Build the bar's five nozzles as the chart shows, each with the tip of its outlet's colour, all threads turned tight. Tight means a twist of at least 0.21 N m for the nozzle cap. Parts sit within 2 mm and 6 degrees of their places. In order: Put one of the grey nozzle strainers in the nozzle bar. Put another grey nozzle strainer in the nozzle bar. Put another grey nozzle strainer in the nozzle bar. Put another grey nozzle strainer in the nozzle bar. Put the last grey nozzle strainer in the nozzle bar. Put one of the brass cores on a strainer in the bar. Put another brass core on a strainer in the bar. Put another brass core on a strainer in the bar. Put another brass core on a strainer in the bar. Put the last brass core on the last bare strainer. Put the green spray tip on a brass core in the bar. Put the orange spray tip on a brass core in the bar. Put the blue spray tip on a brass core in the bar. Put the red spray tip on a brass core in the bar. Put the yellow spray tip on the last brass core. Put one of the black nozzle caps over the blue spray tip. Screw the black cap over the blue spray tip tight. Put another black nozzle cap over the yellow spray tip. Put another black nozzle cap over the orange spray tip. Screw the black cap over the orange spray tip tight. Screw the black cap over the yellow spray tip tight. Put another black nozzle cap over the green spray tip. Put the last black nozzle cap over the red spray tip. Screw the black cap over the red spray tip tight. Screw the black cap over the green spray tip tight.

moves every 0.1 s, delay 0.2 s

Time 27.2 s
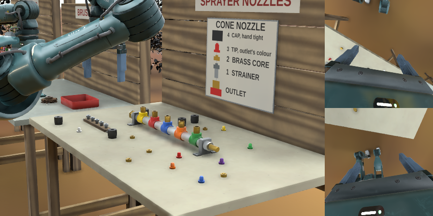C512 R461551562500600499582499443110e489508494 L393563622500600500418500557110e321517639

hold
B503501498
B511502493
B521504486
B532506480
B542507474
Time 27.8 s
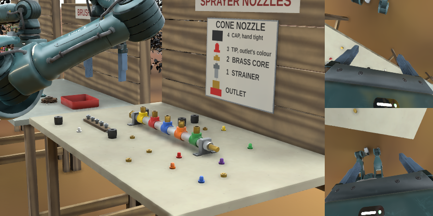C512 R462551563500600499581499442110e489508494 L395562624500600500419500558110e323517641

B550508469
B557509464
B562510461
B565510459
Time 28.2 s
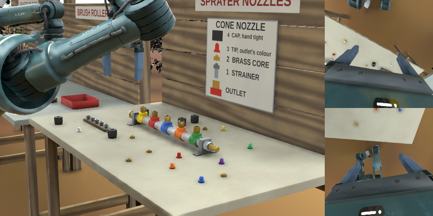C512 R474551572500600499576499435110e495508500 L413562639500600500424500565110e340517660

B566511458
B565511458
B563510460
B559509462
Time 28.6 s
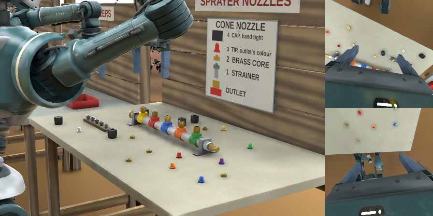C512 R493551584500600499567499426110e504508510 L440563658499600500433500574110e370517687

B553508466
B546507471
B538507476
B528505482
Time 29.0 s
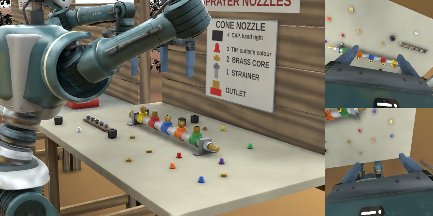C512 R511552592500600499559499419110e514508517 L467563671499600500441500581110e401517708

B517503489
B506501495
hold
hold
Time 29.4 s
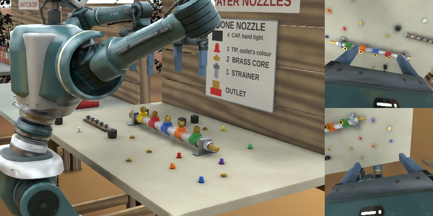C512 R519552594500600499555499416110e519508520 L479563676499600500445500584110e418517718

hold
hold
hold
hold
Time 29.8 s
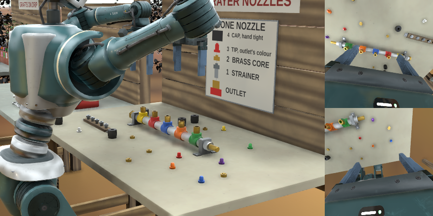C512 R518551594500600499555499416110e519508520 L478563675500600500445500584110e418517718

L495505506500498500460
L489510514500496500460
L483516522500494500460
L479520528500493500460
L475523533500492500460
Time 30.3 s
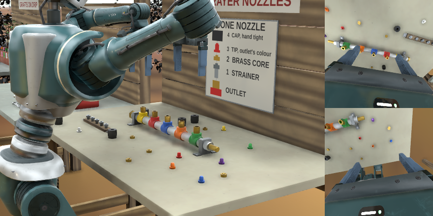C512 R518551594500600499555500416110e519508520 L476565678500600500443500582098e415519719

L472525536500491500460
L471526537500490500461e456517506
L471526537500490500500e455516503
L472526536500491500500e458517500
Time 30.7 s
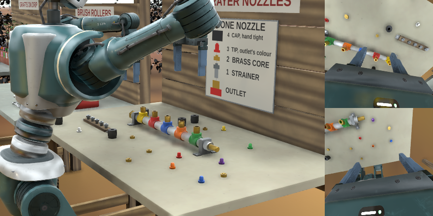C512 R518551594500600499555500416110e519508520 L465574691500600500434500575062e398527724

L472526536501491500500e461516497
L471526537501490500500e462514494
L471526537500490500500
L472526537500491500500
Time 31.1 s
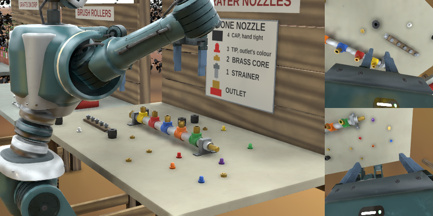C512 R518552594500600499555500416110e519508520 L452586707500600500424500564032e380534724

L471526537500491501500
L471526536501490501500
L472526536501490500500
L473525535500491500500
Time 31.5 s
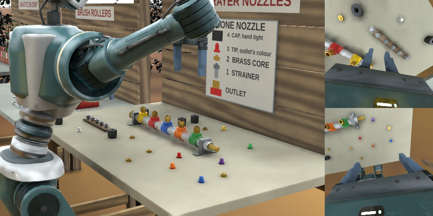C512 R518551594500600499555499416110e519508520 L439597722500600499415501553032e365540720

L474524533500491500500
L478522528501493500500
L483520522501495500500
L490517513500497500500
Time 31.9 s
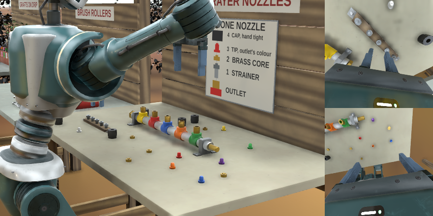C512 R518551594500600499555499416110e519508520 L427608737500600499408500540032e356542716

L496513505
L500507500
hold
hold
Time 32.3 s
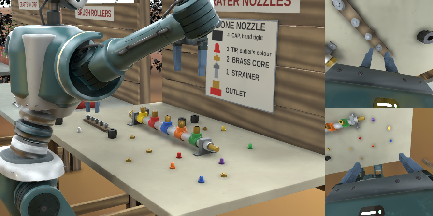C512 R518551594500600499555499416110e519508520 L422616743500600499407500535032e355543715

hold
L500504498
L500509497
L499512497
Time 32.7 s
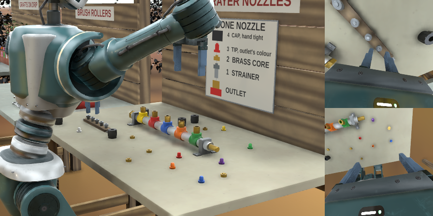C512 R518551594500600499555499416110e519508520 L422616743500600500407500535032e355543715

L500511499
L500508500
L500505500
L500502500
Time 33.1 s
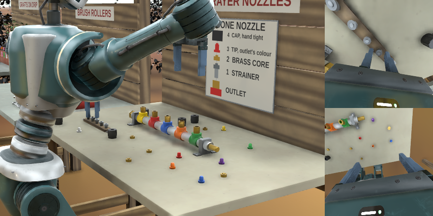C512 R518551594500600499555499416110e519508520 L422621742500600500406500535032e356543715

hold
hold
L500500500501499500467
hold
L500500500500500500500
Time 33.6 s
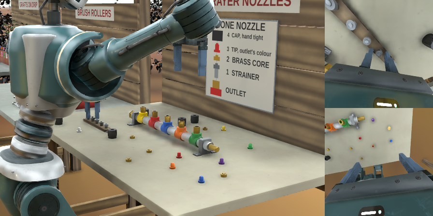C512 R518551594500600499555499416110e519508520 L422622742500600500406500535032e356543716

hold
hold
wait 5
L500496500
L500488500
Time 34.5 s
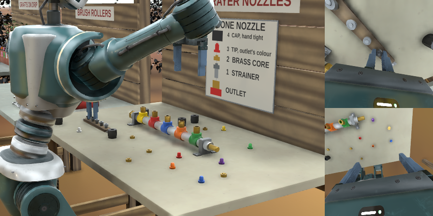C512 R518551594500600499555499416110e519508520 L422622742500600500406500535017e356543716

L505479499
L515472497
L529471495
L541477492e532493514
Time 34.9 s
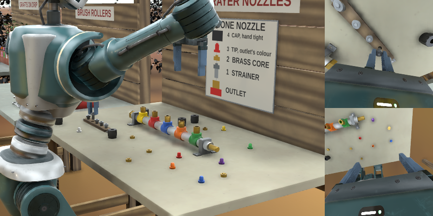C512 R518551594500600499555499416110e519508520 L423616742500600500406500535017e355543715

L548482491e540491515
L550484490e544490513
L550484490
L550483491
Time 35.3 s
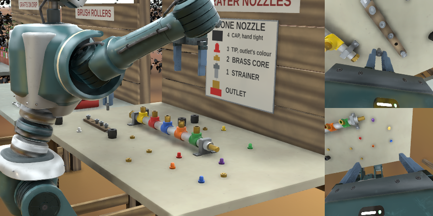C512 R518551594500600499555499416110e519508520 L441606739500600500406500535017e368540721

L549483491
L548484491
L543486492
L536490492
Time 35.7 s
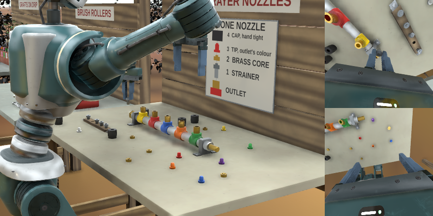C512 R518551594500600499555499416110e519508520 L463599736499600500406499535017e387537725

L526497495499500499500
L513506498
L503508500
L500505500
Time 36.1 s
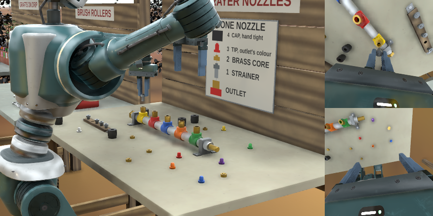C512 R518551594500600499555499416110e519508520 L477596734500600500406500535017e403535725

hold
hold
hold
L498501498
L497503495
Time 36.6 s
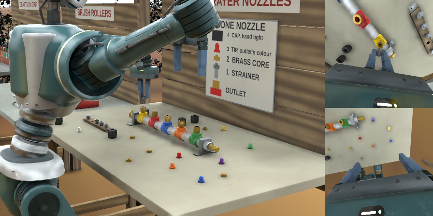C512 R518551594500600499555499416110e519508520 L477597733500600500406500535017e403536725

L497505496
L499505498e501499500
L500506499e502499500
L500506499e501500500
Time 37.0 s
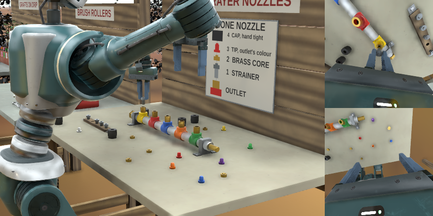C512 R518551594500600499555499416110e519508520 L476599732500600500406500535017e402536725

L499510500
L500511500
L500512500
L500511500501500500500
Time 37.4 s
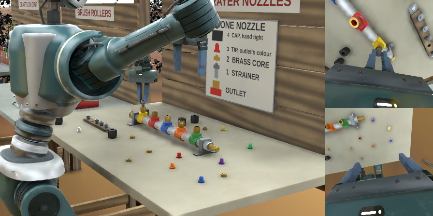C512 R518552594500600499555499416110e519508520 L476602732500600500406500535017e403536725

L500507500
hold
hold
L500501500500500500515
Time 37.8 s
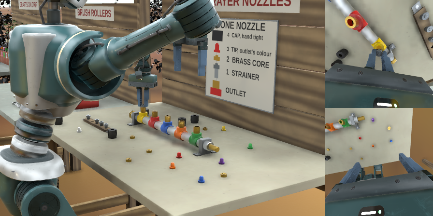C512 R518551594500600499555499416110e519508520 L476606732500600501406500535017e403538725

L500500500
hold
L500498500
L500491500
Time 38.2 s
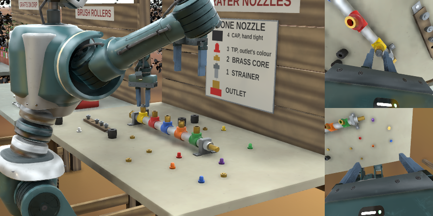C512 R518551594500600499555499416110e519508520 L476606732500600501406500535031e403538725

L496484501
L480487507500497500500
L462495514500495500500
L452502519499494500500
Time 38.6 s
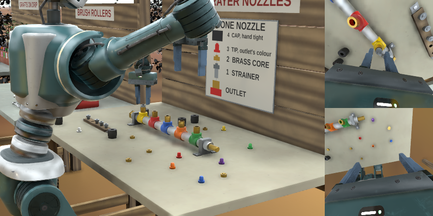C512 R518551594500600499555499416110e519508520 L475602732500600501406500535032e402537725

L449506520500494500500
L447507520500493501500
L447507520500493501500
L447507520500494500500
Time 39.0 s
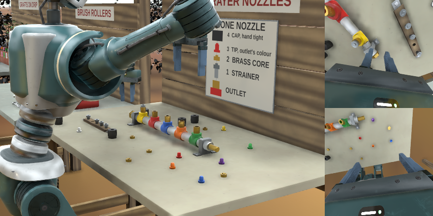C512 R518551594500600499555499416110e519508520 L457602738501600501404500527032e384538725

L448507519500494500500
L448507519500493501500
L451510518500494501500
L462517514500495500500
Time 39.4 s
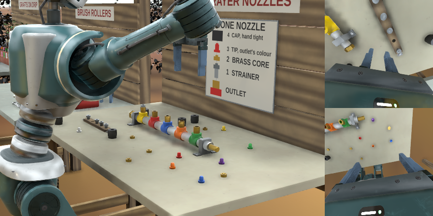C512 R518551594500600499555500416110e519508520 L433605746501600500402500517032e364541719

L476523510500497500500
L488521505
L497515501
L500508500
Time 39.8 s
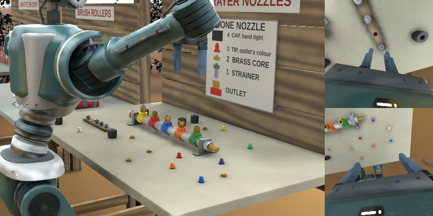C512 R518551594500600499555500416110e519508520 L417612752500600500401500510032e354542714

hold
hold
hold
L500504498
L499509497
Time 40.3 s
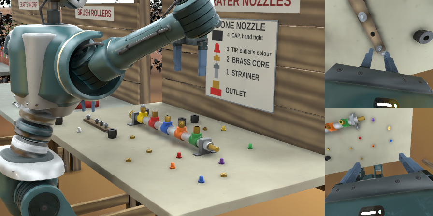C512 R518551594500600499555499416110e519508520 L416616752500600500400500510032e354542714

L499512498
L500512500
L500508500
L500505500
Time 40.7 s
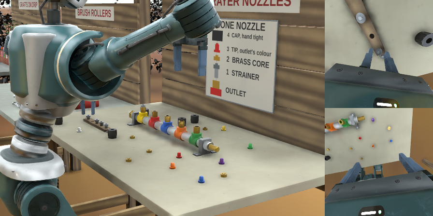C512 R518551594500600499555499416110e519508520 L416620751500600500401500510032e354542715

hold
hold
hold
L500500500500499500468
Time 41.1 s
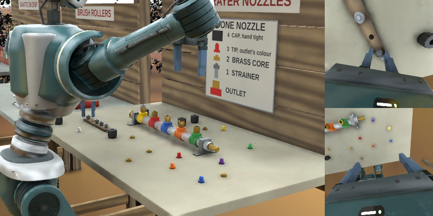C512 R518551594500600499555499416110e519508520 L416622751500600500400500510032e355543715

hold
L500500500500500500500
hold
hold
hold
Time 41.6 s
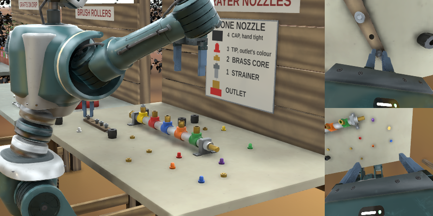C512 R518551594500600499555499416110e519508520 L416622751500600500400500509017e355543715

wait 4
L500495500
L500487500
L505479497
L515474491
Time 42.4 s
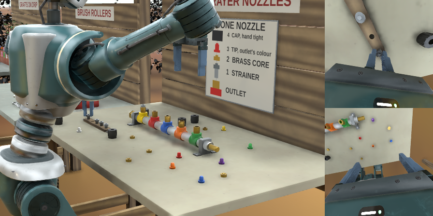C512 R518551594500600499555499416110e519508520 L416620751500600500400500509017e355543715

L528475484
L540481479
L546486475
Re500500500 L547488474e534493514
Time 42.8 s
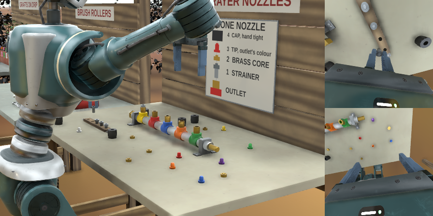C512 R518551594500600499555499416110e519508520 L424610747500600501400500509017e356542716

L547488474e536490512
L547488474
L546489474
L546488474
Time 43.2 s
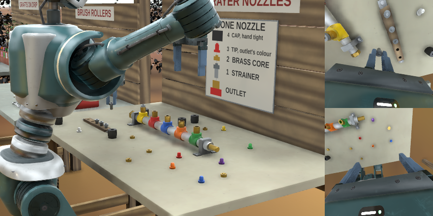C512 R518551594500600499555499416110e519508520 L445605736500600501400499509017e371539722

L546488473
L546488474
L546488474499500499500e545492498
L545489475e544491495
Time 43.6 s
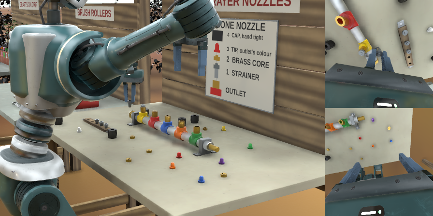C512 R518551594500600499555499416110e519508520 L465600725499600501400499509017e389537725

L541491477e540493493
L535494480e535496492
L524499486
L512506493
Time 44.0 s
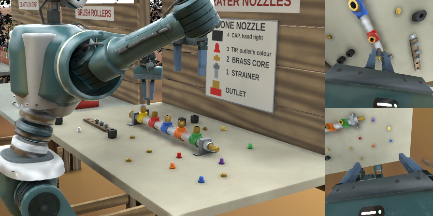C512 R518551594500600499555499416110e519508520 L484595716500600500400500509017e409533724

L504508498
L501505500
hold
hold
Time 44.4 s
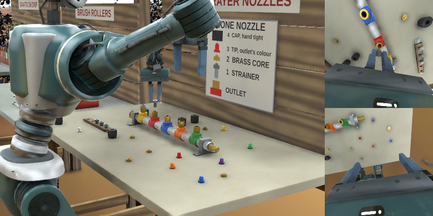C512 R518551594500600499555499416110e519508520 L489597713500600500400500509017e416534722

L499504498
L498507496
L498508496
L499508499
L500510500
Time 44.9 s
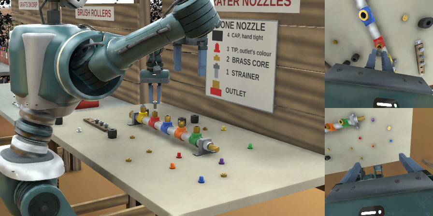C512 R518551594500600499555499416110e519508520 L489599712500600500400500509017e416534722

L501512500
L500512500
L500511500
L500506500
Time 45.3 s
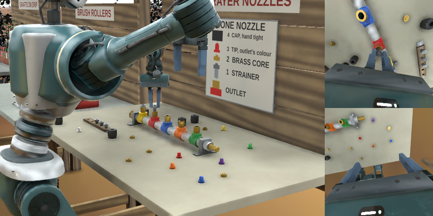C512 R518551594500600499555499416110e519508520 L489603712500600500400500509017e416536722

L500502500
hold
hold
L500501500500500500515
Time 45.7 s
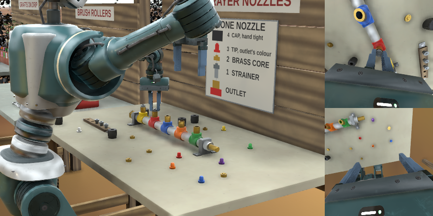C512 R518551594500600499555499416110e519508520 L489606712500600500400500509017e416537722

L500500500
hold
L500498500
L500491500
L496484502
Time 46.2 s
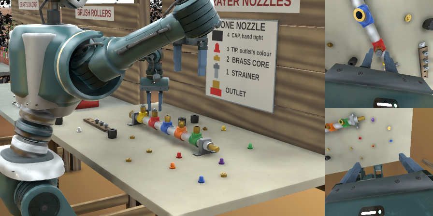C512 R518551594500600499555499416110e519508520 L489606712500600500400500509032e416537722

L480487508
L461496515
L451503519
L448505520
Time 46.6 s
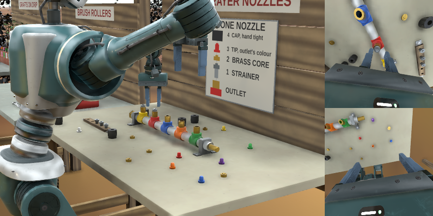C512 R518552594500600499555500416110e519508520 L485601713500600500400500509032e412536723

L448506521e447503502
L448507520e448501497
L447507520500500501500
L447507520
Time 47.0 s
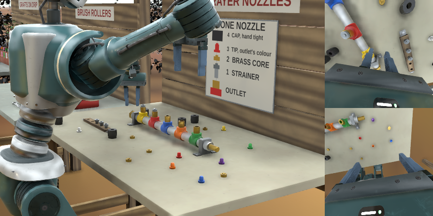C512 R518551594500600499555500416110e519508520 L463603721501600500400501509032e389537725

L448507520
L450510519
L462516515
L475522510
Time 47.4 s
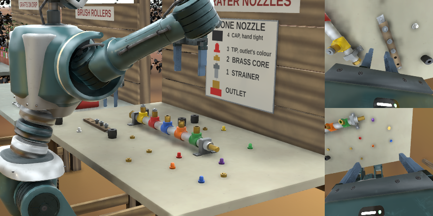C512 R518551594500600499555499416110e519508520 L440606729500600500400500509032e367540720

L488521505501500501500
L496516502
L500508500
L500503500
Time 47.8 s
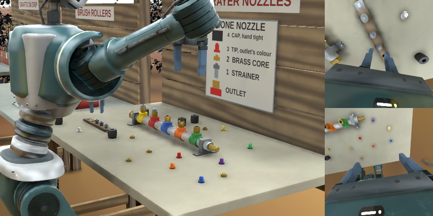C512 R518551594500600499555499416110e519508520 L428614733500600500400500509032e357542716

hold
hold
L500504499
L500509498
